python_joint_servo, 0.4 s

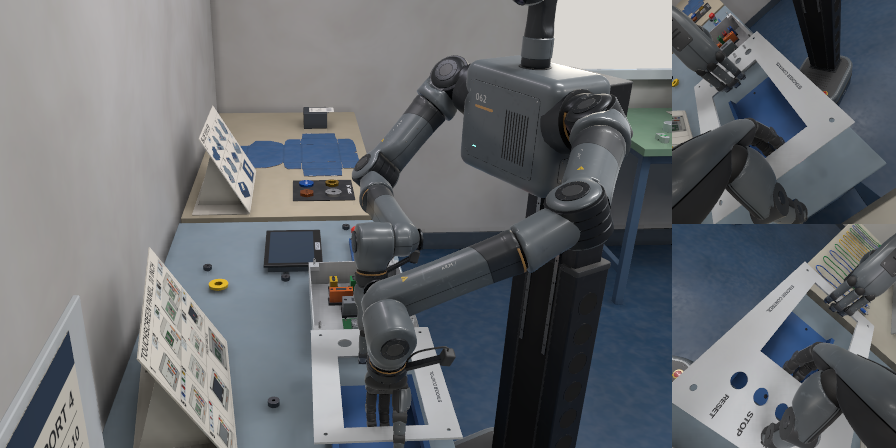R joints 44 13 -63 85 43 -79 6, 477 85 127, -17 -37 -91, 40 82 -41, 63, tips 17 7 124, 27 87 125, 6 87 125, -16 87 121. L joints 61 54 -78 66 101 -69 -96, 602 343 128, 16 37 -92, 40 83 40, 64, tips 17 -7 124, 27 -87 125, 6 -87 124, -16 -87 121. Torso joints 810. Base. Camera 1133 1101 928, -44 -80 -41, -88 48 1
right.servo_j([0.770, 0.220, -1.103, 1.491, 0.746, -1.376, 0.112])
right.gripper.move(0.063)
right.move_thumb(0.017, 0.007, 0.124)
right.move_index(0.027, 0.087, 0.125)
right.move_middle(0.006, 0.087, 0.125)
right.move_ring(-0.016, 0.087, 0.121)
left.servo_j([1.057, 0.935, -1.361, 1.150, 1.766, -1.202, -1.681])
left.gripper.move(0.064)
left.move_thumb(0.017, -0.007, 0.124)
left.move_index(0.027, -0.087, 0.125)
left.move_middle(0.006, -0.087, 0.124)
left.move_ring(-0.016, -0.087, 0.121)
torso.move(0.810)
base.move(0.000, 0.000, 0.000)

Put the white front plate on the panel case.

right.servo_j([0.764, 0.220, -1.110, 1.482, 0.738, -1.362, 0.111])
right.gripper.move(0.062)
right.move_index(0.027, 0.084, 0.125)
right.move_ring(-0.016, 0.084, 0.121)
left.servo_j([1.050, 0.925, -1.362, 1.135, 1.765, -1.194, -1.690])
left.gripper.move(0.062)
left.move_index(0.027, -0.084, 0.125)
left.move_ring(-0.016, -0.086, 0.121)
torso.move(0.853)
